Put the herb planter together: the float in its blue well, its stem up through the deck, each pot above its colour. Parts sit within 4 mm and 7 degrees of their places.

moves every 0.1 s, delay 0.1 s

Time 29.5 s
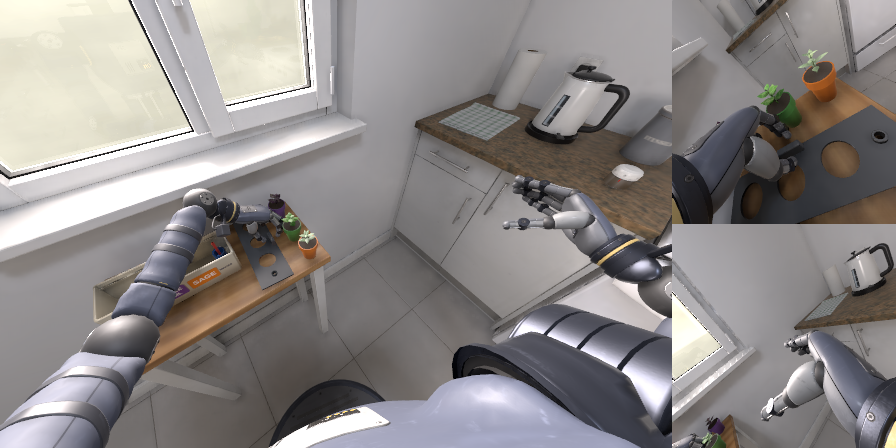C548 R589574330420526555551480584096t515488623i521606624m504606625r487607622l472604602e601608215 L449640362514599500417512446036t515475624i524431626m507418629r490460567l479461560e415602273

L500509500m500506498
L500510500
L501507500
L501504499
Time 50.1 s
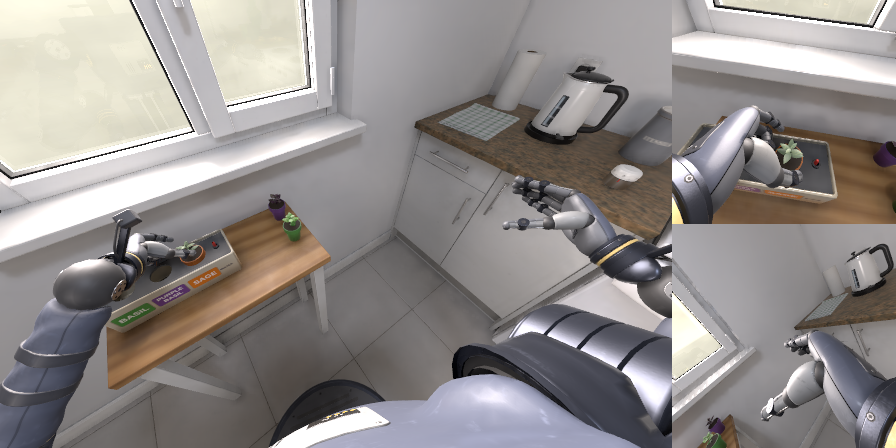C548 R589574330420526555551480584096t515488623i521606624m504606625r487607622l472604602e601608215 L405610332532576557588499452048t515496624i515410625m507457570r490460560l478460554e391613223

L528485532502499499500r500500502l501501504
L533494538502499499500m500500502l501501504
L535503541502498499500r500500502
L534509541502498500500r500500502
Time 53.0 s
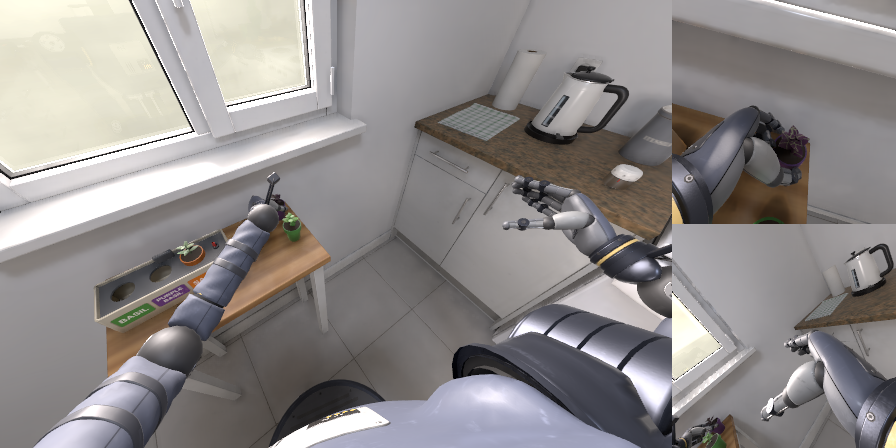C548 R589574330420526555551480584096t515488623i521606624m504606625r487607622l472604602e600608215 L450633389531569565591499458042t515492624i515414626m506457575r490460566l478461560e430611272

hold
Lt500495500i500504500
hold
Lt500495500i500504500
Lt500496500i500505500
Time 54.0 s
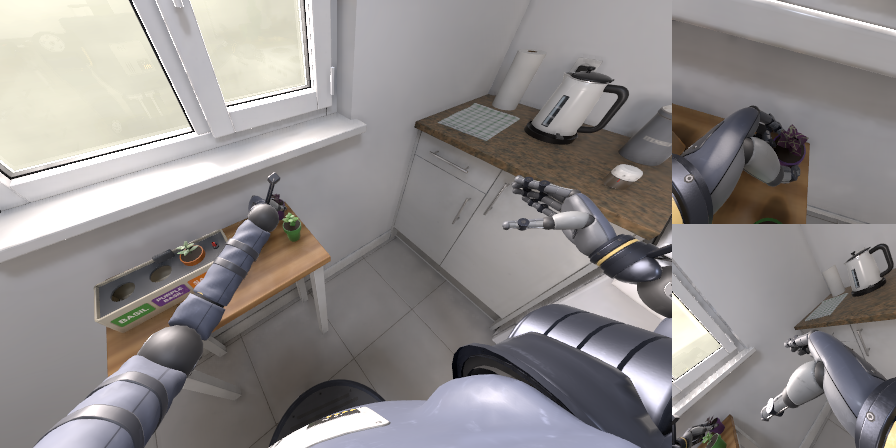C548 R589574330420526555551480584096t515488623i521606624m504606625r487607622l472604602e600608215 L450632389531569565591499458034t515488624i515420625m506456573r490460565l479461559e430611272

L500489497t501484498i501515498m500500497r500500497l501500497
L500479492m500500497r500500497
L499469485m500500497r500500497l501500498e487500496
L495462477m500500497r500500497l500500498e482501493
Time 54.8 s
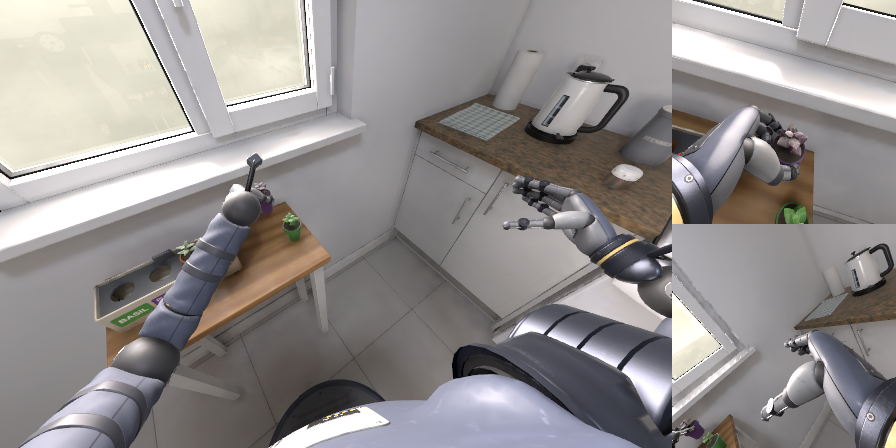C548 R589575330420526555551480584096t515488623i521606624m504606625r487607622l472604602e600609215 L445609374530569566591500459033t515486624i515420625m506456565r490460558l479461553e421611268

L475466464500498500500e470494488
L471469464m500499498r499499499l500499499e473496485
L468473464500499500500e473496482
L465477464500498500500e473496478
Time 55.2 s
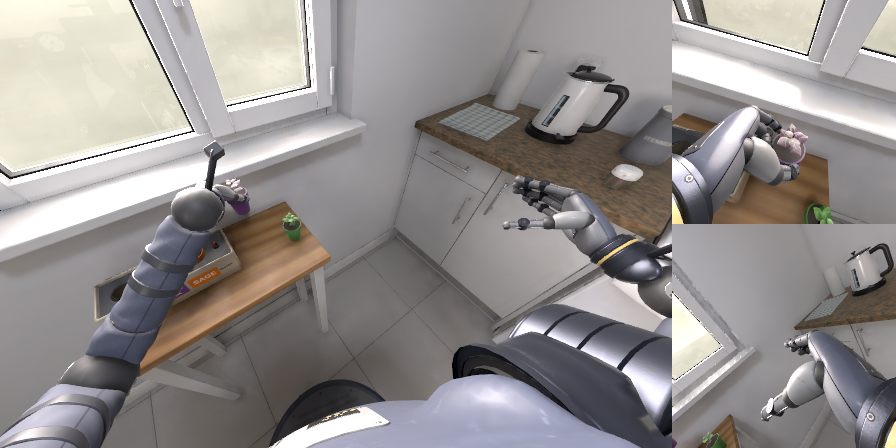C548 R589574330420526555551480584096t515488623i521606624m504606625r487607622l472604602e600608215 L434595359528569567592500461033t515486624i515420625m506456563r490459557l478460552e408608263

L462481464r500498499l500499499e472496474
L459487464499499500500e471497469
L458493464499498500500e472498463
L457499465e474498457
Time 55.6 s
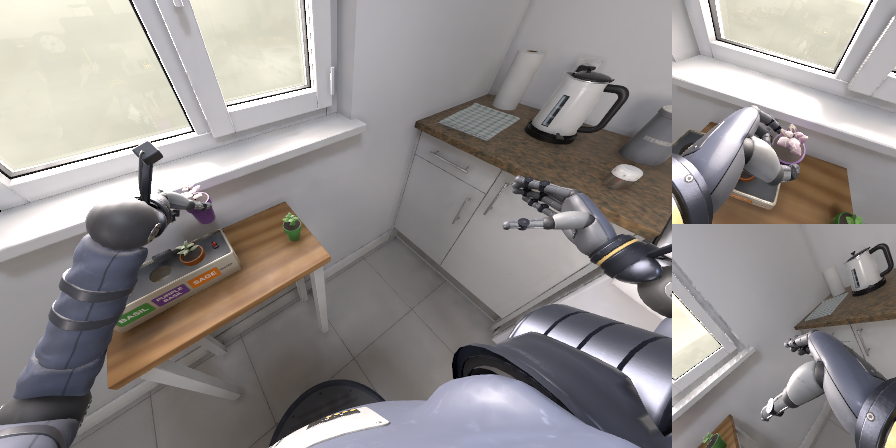C548 R589574330420526555551480584096t515488623i521606624m504606625r487607622l472604602e601608215 L418588344527569567593499463034t515486624i515420625m506455562r490457556l478459551e396607252

L458506467500499500500e481503452
L459516469500499500500e487506447
L462525471500498500500
L467531475
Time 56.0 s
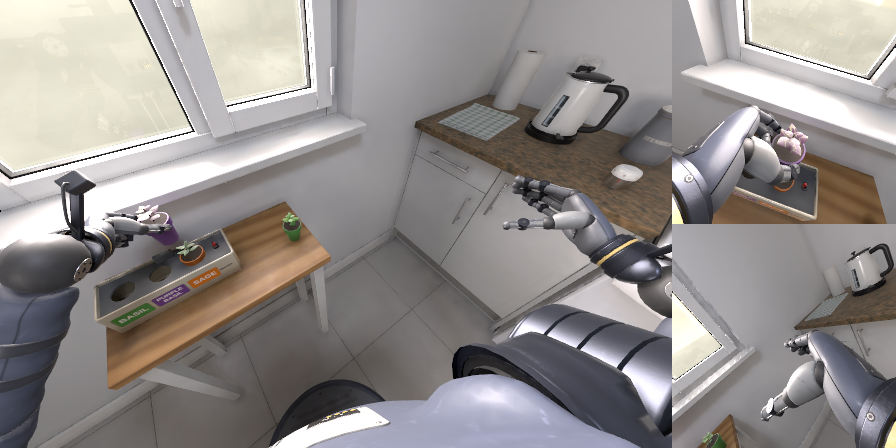C548 R589574330420526555551480584096t515488623i521606624m504606625r487607622l472604602e601608215 L400593330526569567594499465034t515486624i515420625m506455562r490457556l478459551e388608231

L474535480500498501500
L481533485
L489526491
L494518495
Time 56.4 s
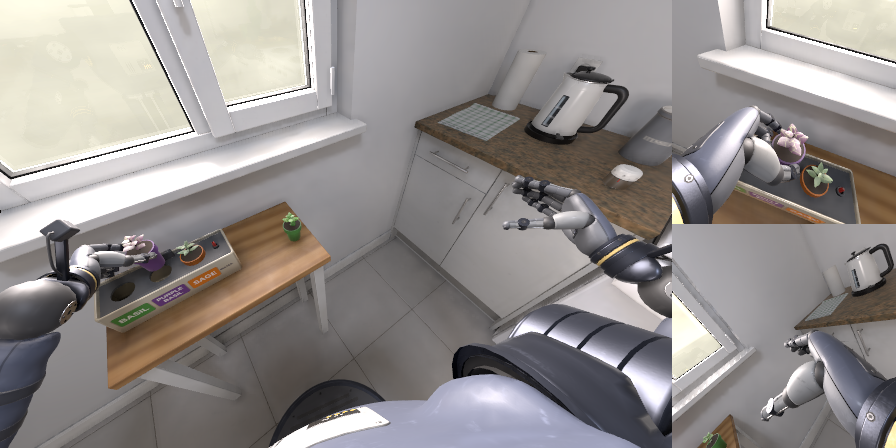C548 R589574330420526555551480584096t515488623i521606624m504606625r487607622l472604602e601608215 L390607322524569568594500467034t515486624i515420625m506455562r490457556l478459551e387610211

L498512498
L500508499
L500504500
L500502500
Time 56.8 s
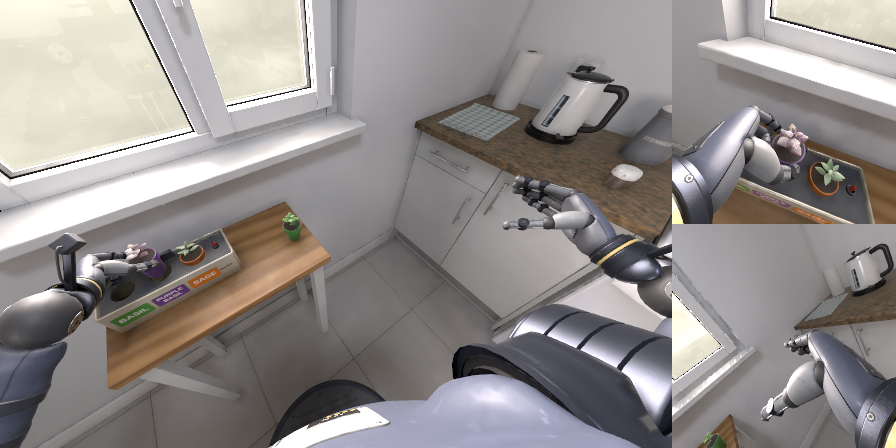C548 R589574330420526555551480584096t515488623i521606624m504606625r487607622l472604602e601608215 L388611321524569568594500467034t515486624i515420625m506455562r490457556l478459551e389611206

L500501500
hold
hold
L501506499e500499496
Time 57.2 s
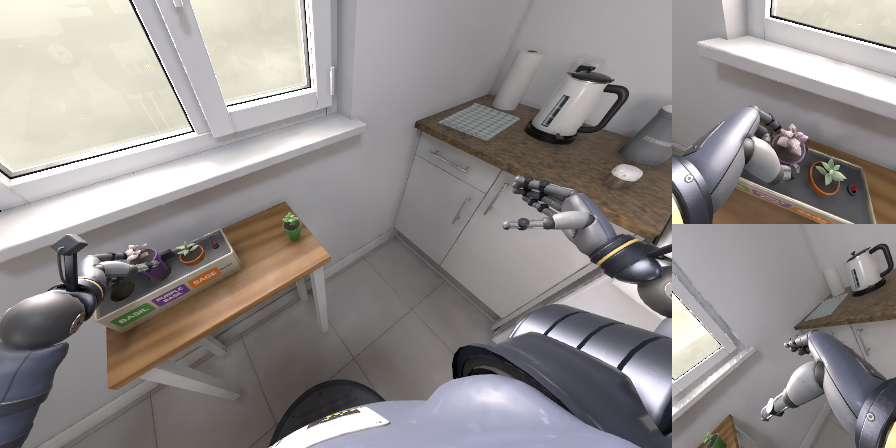C548 R589574330420526555551480584096t515488623i521606624m504606625r487607622l472604602e601608215 L388612321524569568594500467034t515486624i515420625m506455562r490457556l478459551e389611206

L502514499
L502520499501500500500t500485498i502516498l500499500
L501522500
L501519500
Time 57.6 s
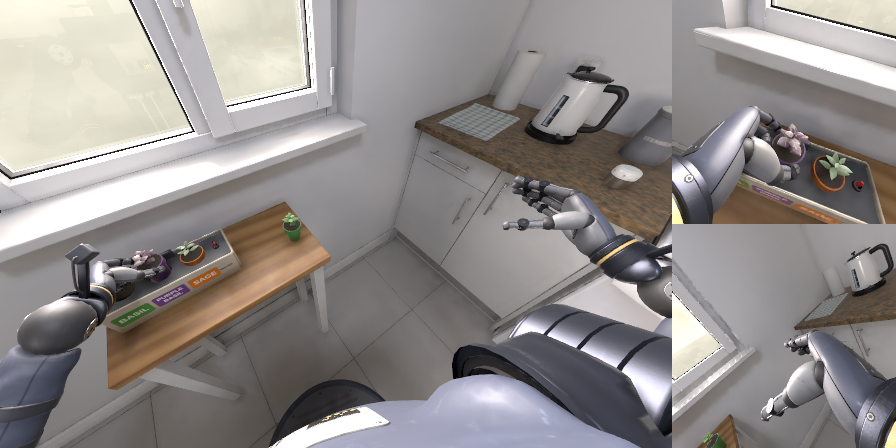C548 R589575330420526555551480584096t515488623i521606624m504606625r487607622l472604602e600608215 L389618321524569568594500467034t514486624i515420625m506455562r490457556l478458551e391612204

L500514500
L500509500
L500506500
hold
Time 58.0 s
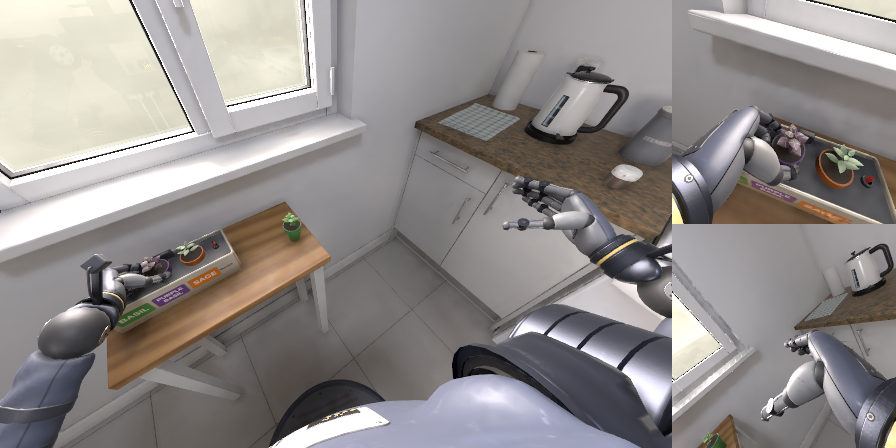C548 R589575330420526555551480584096t515488623i521606624m504606625r487607622l472604602e600608215 L389624321524569569594500467034t514486624i515420625m506455562r490457556l478458551e393614202

L500501500
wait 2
L500499499t501489499i501512499
L500498499t500496500i500504500
L500498499t500501500i500499500
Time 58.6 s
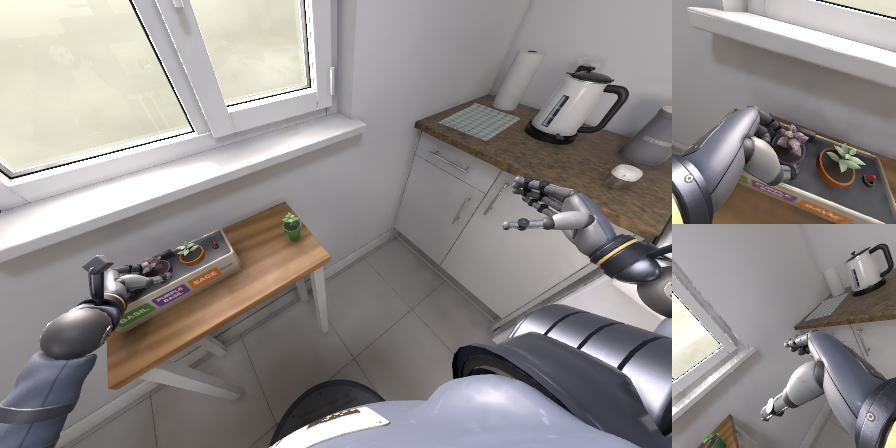C548 R589575330420526555551480584096t515488623i521606624m504606625r487607622l472604602e600608215 L389624321524569569594500467034t514486624i515420625m506455562r490457556l478458551e394615202

L499496499t500502500i500498500
L499490496t500503500i500497500
L499482493t500504500i500496500e490490496
L501470491t501508500i500492500m500501505r500502504l501502503
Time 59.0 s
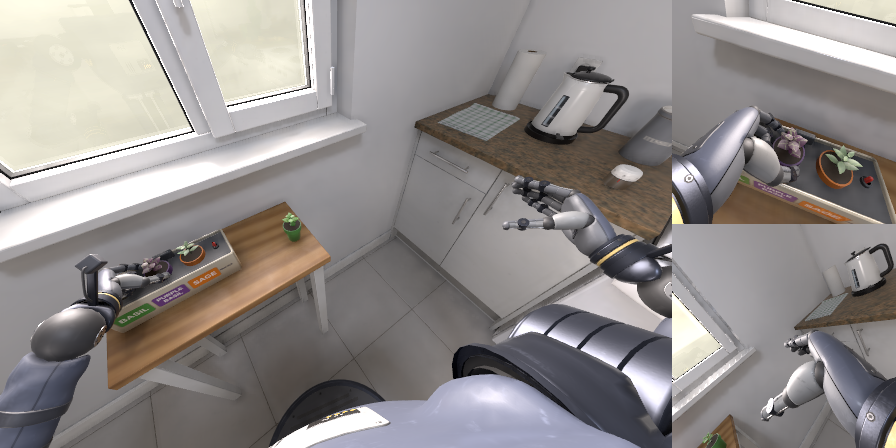C548 R589575330420526555551480584096t515488623i521606624m504606625r487607622l472604602e600608215 L389621320524569569594500467038t514489624i515417625m506455562r490457556l478458551e393614201

L504460492i500494500m500501506r500501504l501503504
L511454496m500499507r500502507l500501504
L519452502m500500506r500500504l500501503e486491530
L528457509m500500505r500500503
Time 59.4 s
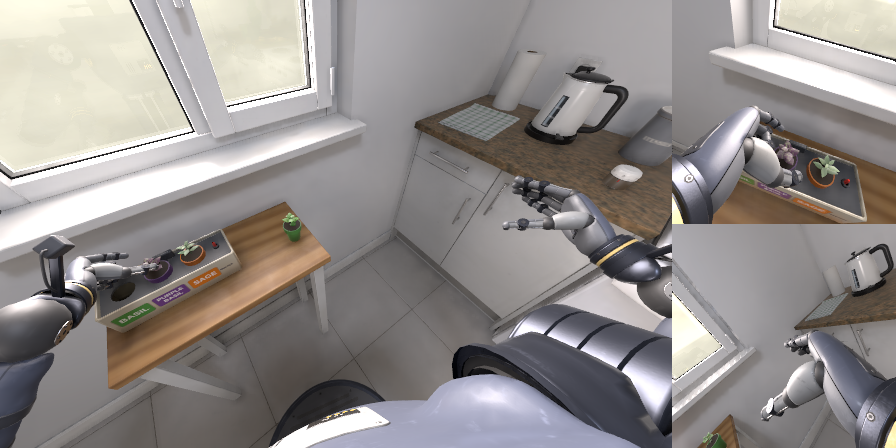C548 R589574330420526555551480584096t515488623i521606624m504606625r487607622l472604602e600609215 L392604317523569569594500467048t515496624i515410625m506456569r490459562l478460555e388609204

L534464514499501500500m500501504r500500502l501500502
L539474519r500500502l501500502
L543482523r500500502
L546491525l500500502
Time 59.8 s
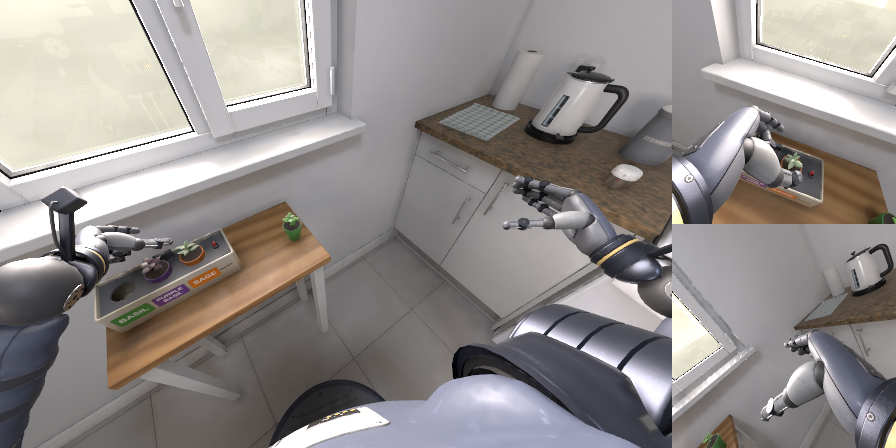C548 R589574330420526555551480584096t515488623i521606624m504606625r487607622l472604602e601608215 L407590323524569568594500467048t515497624i515410625m506457574r490459564l479461557e387608225

L547499526499500500500r500501501e525504550
L546507526e526504542
L545513526e528506534
L544519526e530508527
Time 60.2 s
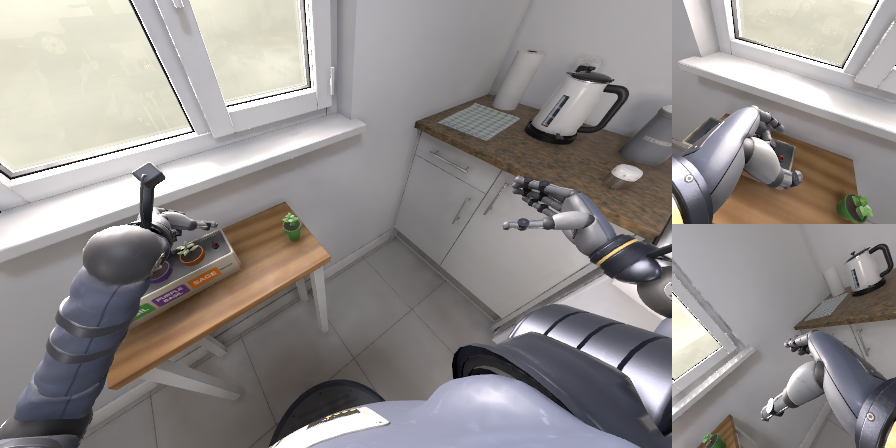C548 R589574330420526555551480584096t515488623i521606624m504606625r487607622l472604602e600608215 L427591335524570567594500467048t515497624i515410625m506457574r490460566l478461559e397610247

L543522525e530508521
L541525524e529508517
L539528524499501500500
L537532523
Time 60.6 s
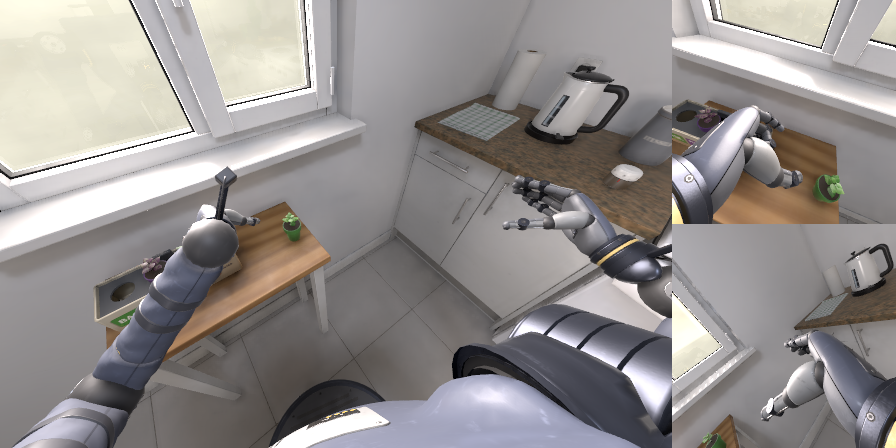C548 R589574330420526555551480584096t515488623i521606624m504606625r487607622l472604602e600608215 L445601345524570567594500467048t515497624i515410625m506457574r490460566l478461559e410614257

L534534522
L530534520e522506505
L525532517e518504504
L517526513
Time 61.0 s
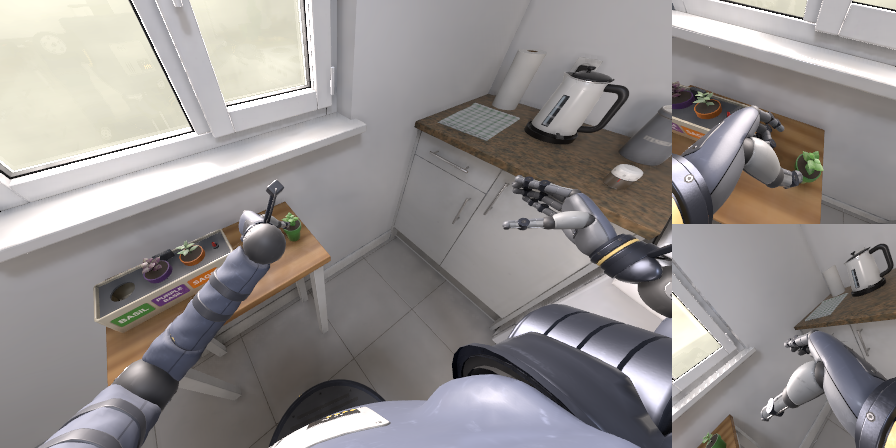C548 R589574330420526555551480584096t515488623i521606624m504606625r487607622l472604602e600608215 L459615355524571566594500466048t515497624i515410625m506457574r490460566l478461559e421617261

L511519509
L506511506
L503507504
L501504503
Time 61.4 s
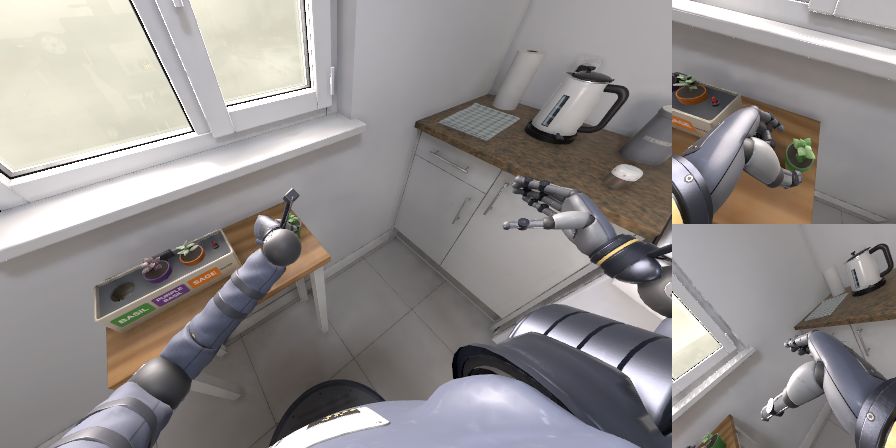C548 R589574330420526555551480584096t515488623i521606624m504606625r487607622l472604602e600608215 L464622358524571566594500466048t515497624i515410625m506457574r490460566l478461559e426618262

L500503502
hold
hold
hold
L501505503t500498500i500501500
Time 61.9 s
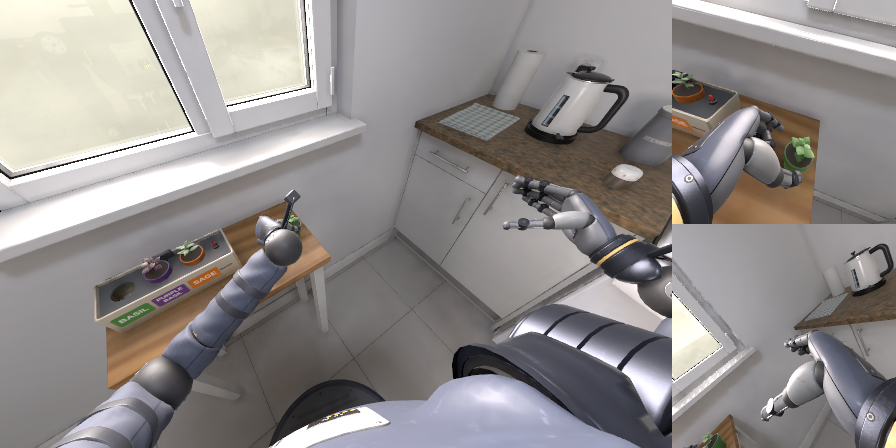C548 R589574330420526555551480584096t515488623i521606624m504606625r487607622l472604602e600608215 L464623359524571566594500466048t515497624i515410625m506457574r490460566l478461559e427618262

L503511508t501493500i501506500m500500499r500500499
L504515511t500498500i500501500m500499500r500500501
L504515512500499500500t500493500i500507500m500500499r500500499
L503513510t500501500i499500500m500500501r500500501
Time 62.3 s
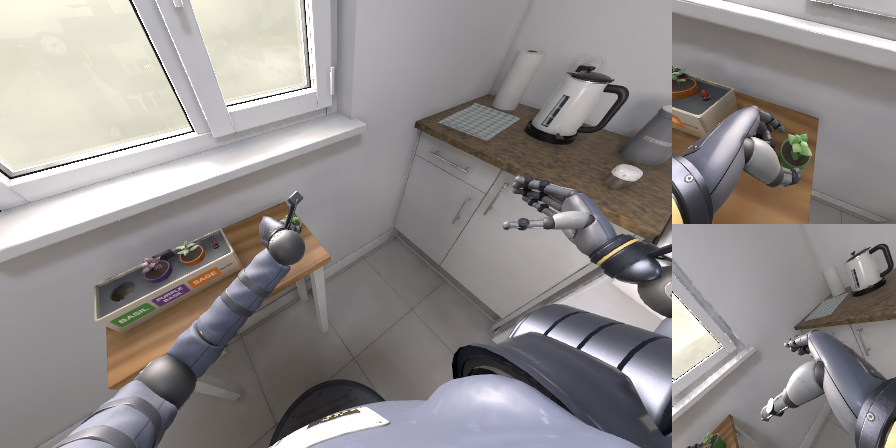C548 R589574330420526555551480584096t515488623i521606624m504606625r487607622l472604602e600608215 L465627362524571566594500466042t515492624i515414626m506456574r490460566l478461559e428619262

L502509507t500501500e502498504
L501506504t500502500i500498500
L500504503
hold
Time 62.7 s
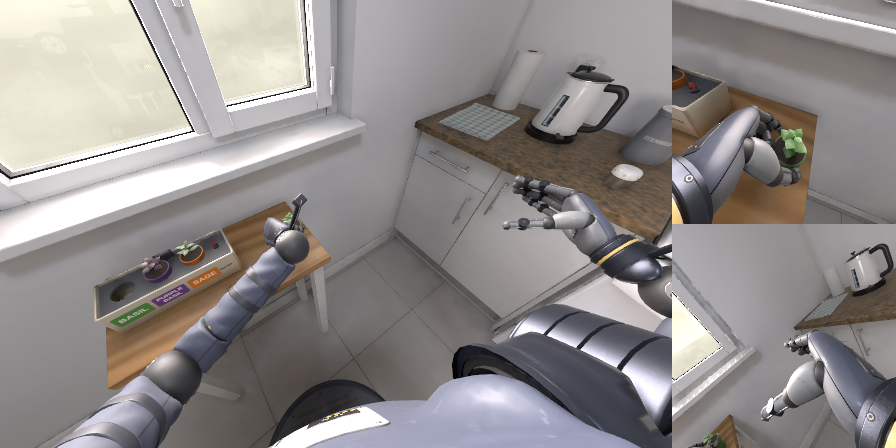C548 R589574330420526555551480584096t515488623i521606624m504606625r487607622l472604602e601608215 L466632365523571567594500467042t515493624i514414626m506456575r490460566l478461559e430618264

hold
hold
Lt500495500i500504500
hold
Li500504500
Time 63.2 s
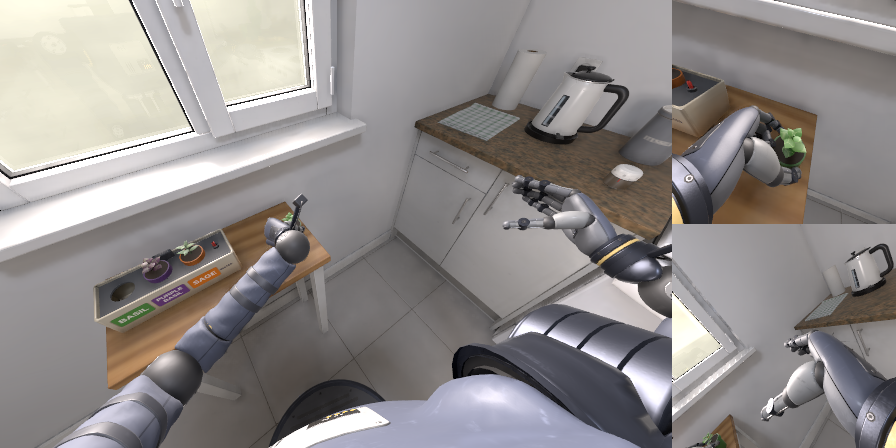C548 R589574330420526555551480584096t515488623i521606624m504606625r487607622l472604602e601608215 L466632366524571567594500467039t515490624i515416626m506456575r490460566l478461559e430618264

Lt500496500i500505500
hold
Lt501500500i500501500
Lt501495500i501506500m500500498r500500499
Lt501489499i501511499m500500497r500500497l501500498
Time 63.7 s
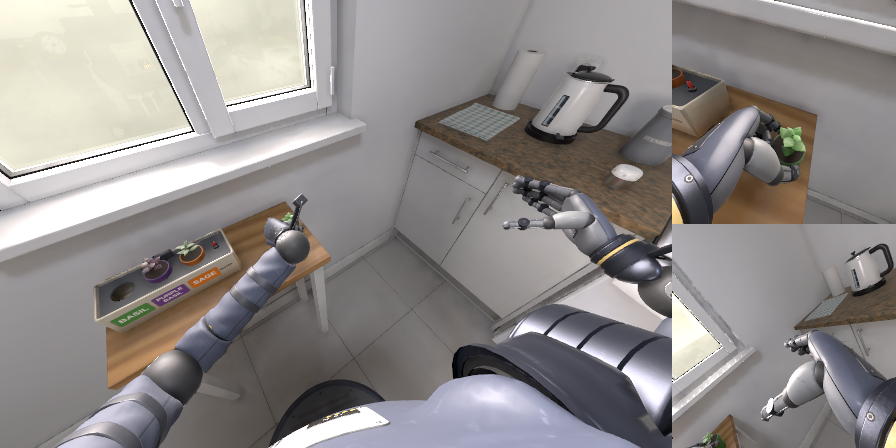C548 R589574330420526555551480584096t515488623i521606624m504606625r487607622l472604602e601608215 L466632366524571567594500467035t515488624i515419626m506456575r490460566l478461559e430618264

Lt500485498i501514498m500500497
L500500500m500500497r500500497l501499497
L500496500t500484498i501515498m500500497r500500497
L500489500t501484498m500500497r500500497l500500498
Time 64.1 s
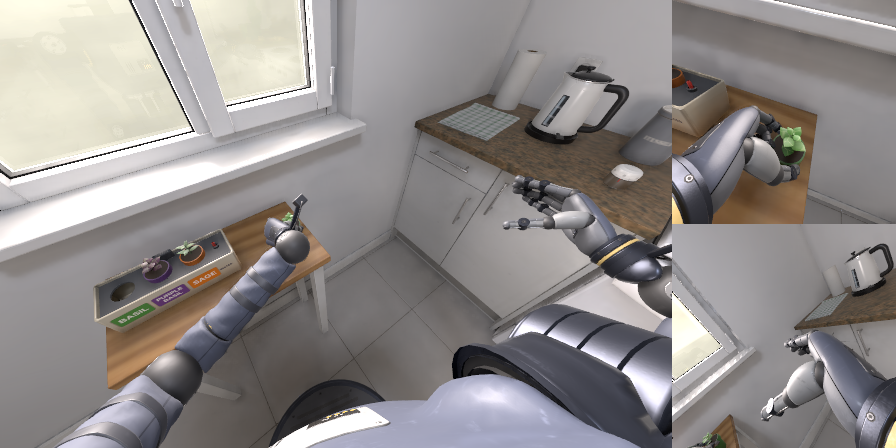C548 R589574330420526555551480584096t515488623i521606624m504606625r487607622l472604602e601608215 L466632366524571567594500467033t515487624i515421625m506456571r490460563l479460556e430618264

L498478499m500500497r500500497l500500498
L495466497
L489457493m500500497r500499497l500499498e489489509
L483453490e484488508
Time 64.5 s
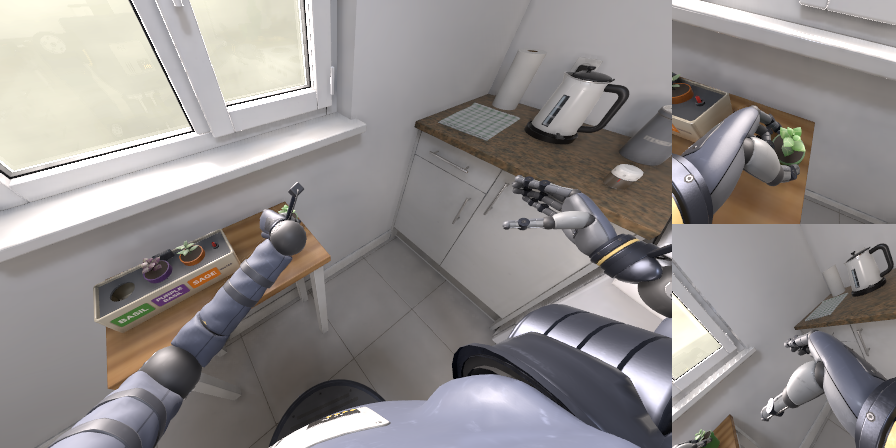C548 R589574330420526555551480584096t515488623i521606624m504606625r487607622l472604602e600608215 L465621365524571567594500467033t514487624i514421625m506456567r490460560l479460554e430617265

L477454486m500500497r500499498l500499498e481489505
L472456483500501500500
L467460481m500499498r500499498l500499498
L464465479
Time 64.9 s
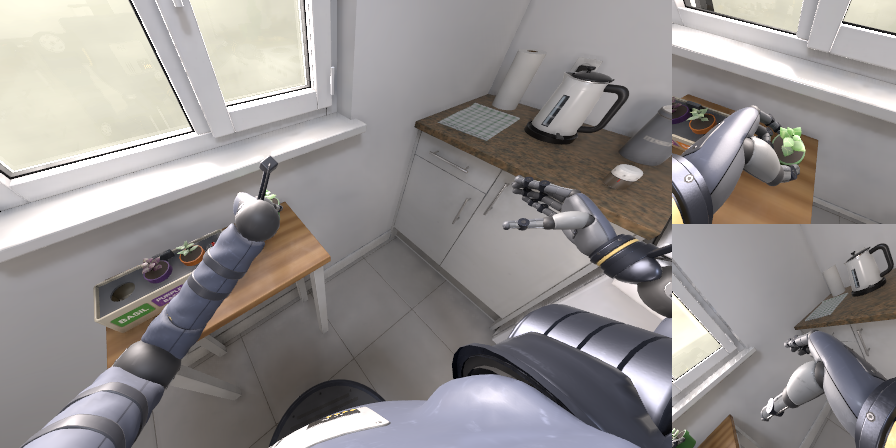C548 R589574330420526555551480584096t515488623i521606624m504606625r487607622l472604602e600608215 L454602358524571567594500466033t514487624i514421625m506456564r490459557l478458552e422612267

L462469477e471492491
L460472475500501500500r499498499e469492488
L457476474e469493483
L456481473e470495479
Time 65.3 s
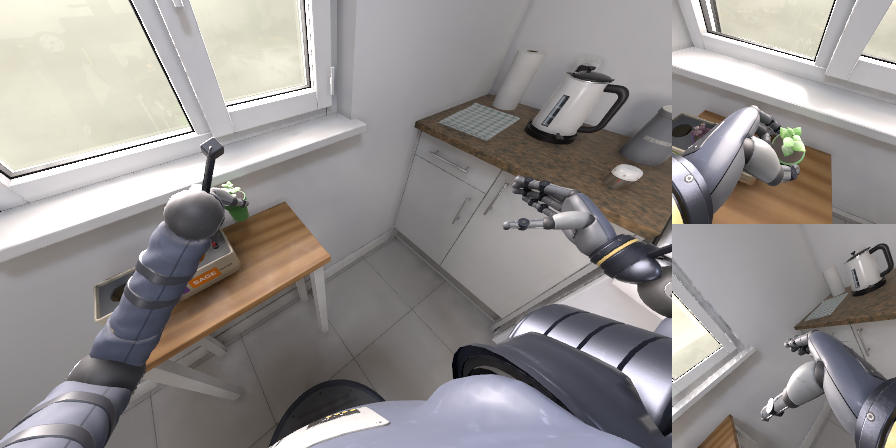C548 R589574330420526555551480584096t515488623i521606624m504606625r487607622l472604602e600608215 L438589348525571566594500465033t514487624i514421625m506455563r490457556l478458551e410609264

L455485473e470496474
L455489473e470497469
L454493472
L453497471500501500500
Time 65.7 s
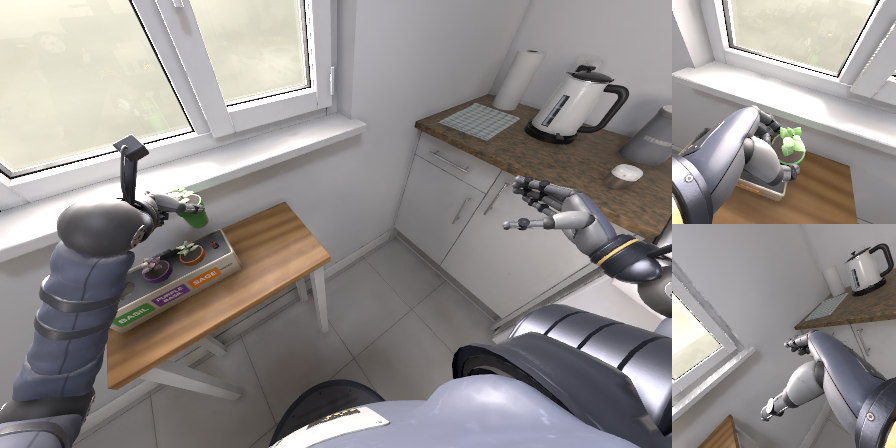C548 R589574330420526555551480584096t515488623i521606624m504606625r487607622l472604602e601608215 L418583337525571566594500465033t514487624i514421625m506455563r490457555l478458551e397607253

L453502472
L454507472
L455513472e484498444
L456518473500500501500
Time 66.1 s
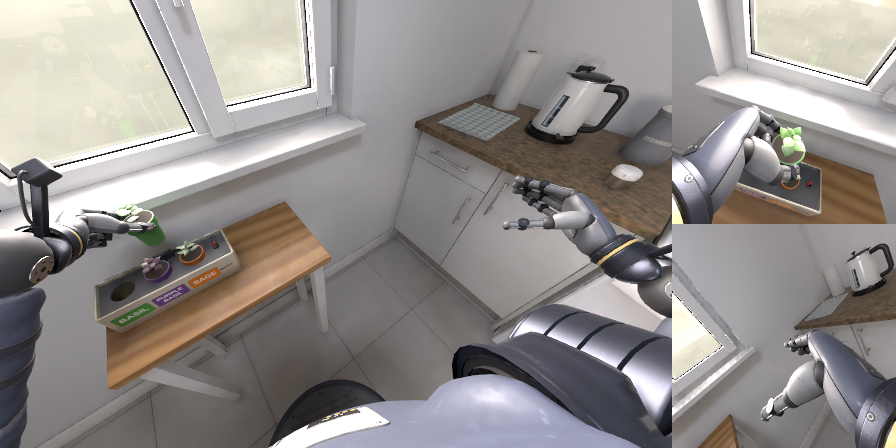C548 R589574330420526555551480584096t515488623i521606624m504606625r487607622l472604602e601608215 L398585325526570566593500464033t514486624i514421625m506455563r490457555l478458551e387607233

L459523475
L461529476
L466534479
L472536483499500500500
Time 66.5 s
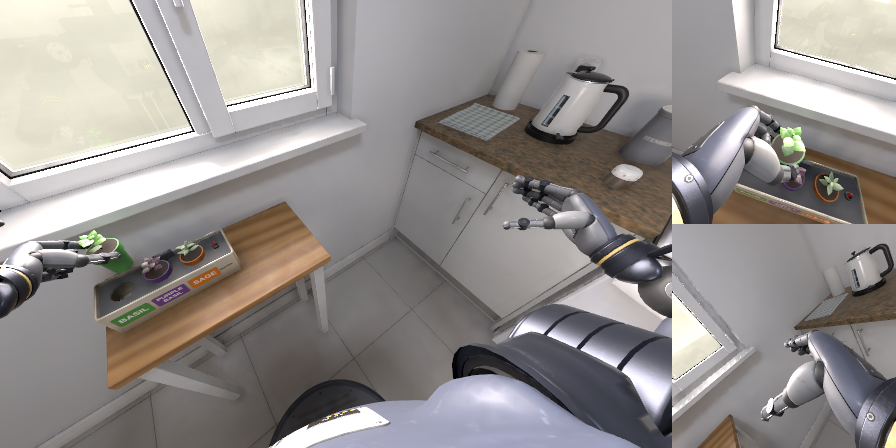C548 R589574330420526555551480584096t515488623i521606624m504606625r487607622l472604602e601608215 L381596314526571566593500463033t514486624i514421625m506455563r490457555l478458551e385607208

L480533488
L487526492500500500500
L493518496
L497511498
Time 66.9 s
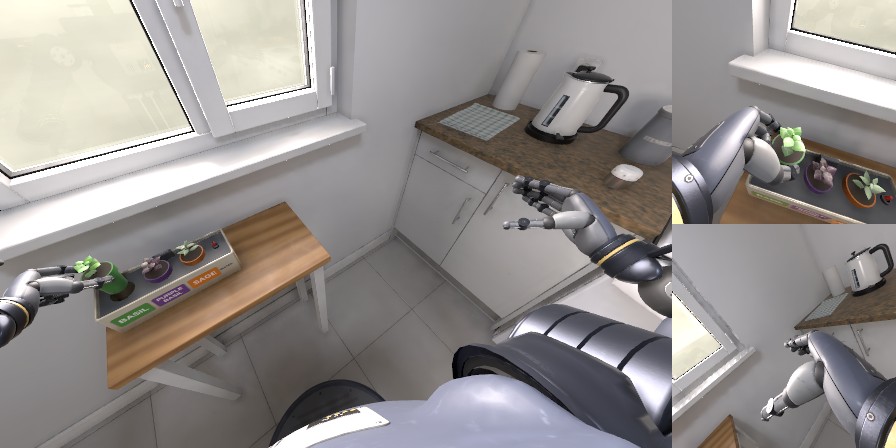C548 R589574330420526555551480584096t515488623i521606624m504606625r487607622l472604602e601608215 L373608309526571565593500463033t514486624i514421625m506455563r490457555l478458551e390610196

L499507499
L500504500
L500502500
hold
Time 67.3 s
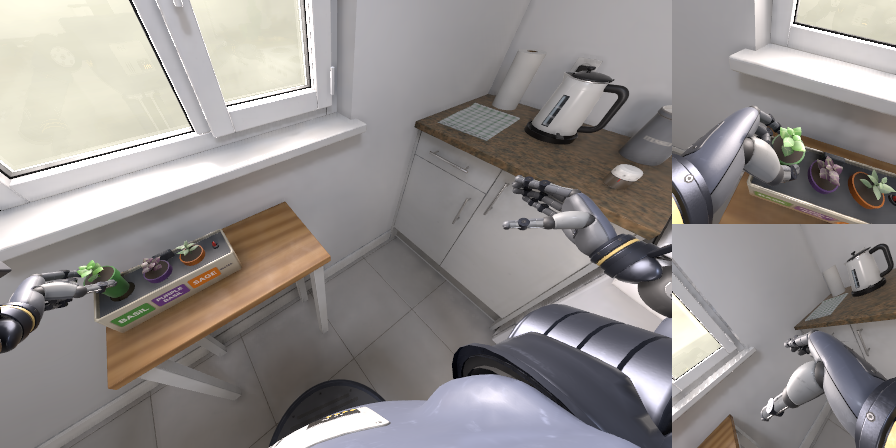C548 R589574330420526555551480584096t515488623i521606624m504606625r487607622l472604602e601608215 L372611309526571566593500463033t514486624i514421625m506455563r490457555l478458551e392611195

hold
hold
L501507500
L502514500501500500500
L502520499
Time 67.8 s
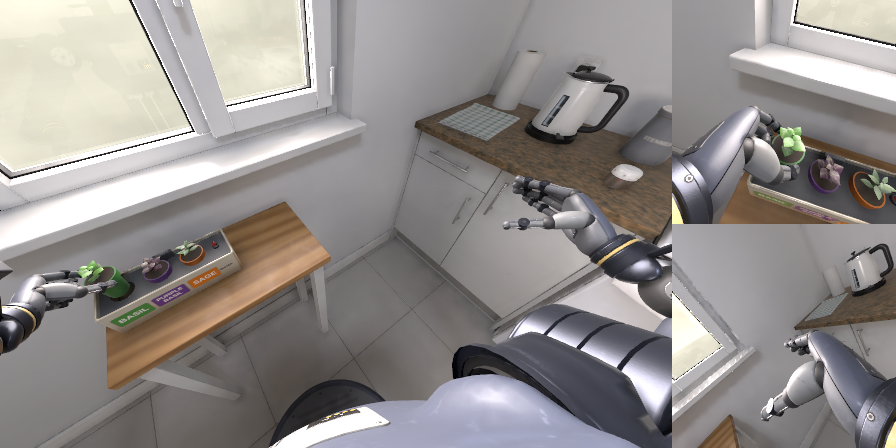C548 R589574330420526555551480584096t515488623i521606624m504606625r487607622l472604602e601608215 L372612309526571566593500463033t514486624i514421625m506455563r490457555l478458551e393611194

L501523499501500500500
L500520500
L500515500
L500509500
